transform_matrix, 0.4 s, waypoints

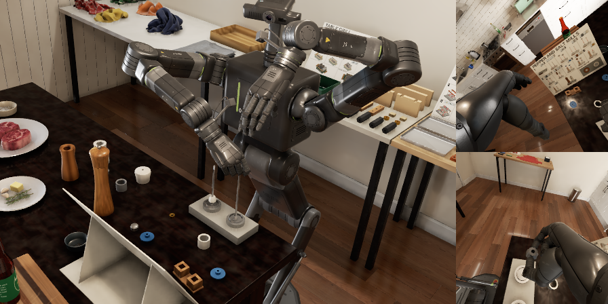R 288 147 226, -41 10 -91, 23 97 1, 9, tips 18 29 107, 18 63 108, 7 44 66, -10 42 59, -21 41 53. L 399 279 490, 0 0 -100, -100 0 0, 96, tips 15 12 123, 21 -106 124, 4 -106 125, -13 -107 122, -28 -104 102. Base. Camera 1270 932 1056, -65 -56 -52, -68 73 7
right matrix: -0.883 0.231 -0.409 0.288 0.207 0.973 0.103 0.147 0.422 0.006 -0.907 0.226; gripper: 0.009; thumb: 0.018 0.029 0.107; index: 0.018 0.063 0.108; middle: 0.007 0.044 0.066; ring: -0.010 0.042 0.059; little: -0.021 0.041 0.053
left matrix: 0.001 -1.000 0.000 0.399 -1.000 -0.001 0.000 0.279 0.000 0.000 -1.000 0.490; gripper: 0.096; thumb: 0.015 0.012 0.123; index: 0.021 -0.106 0.124; middle: 0.004 -0.106 0.125; ring: -0.013 -0.107 0.122; little: -0.028 -0.104 0.102
base: 0.000 0.000 0.000

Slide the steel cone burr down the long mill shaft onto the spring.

right matrix: -0.884 0.228 -0.409 0.288 0.204 0.974 0.101 0.148 0.421 0.006 -0.907 0.217; gripper: 0.006; thumb: 0.018 0.031 0.106; index: 0.019 0.059 0.106; ring: -0.010 0.042 0.058
left matrix: 0.001 -1.000 -0.001 0.399 -1.000 -0.001 -0.001 0.279 0.001 0.001 -1.000 0.491
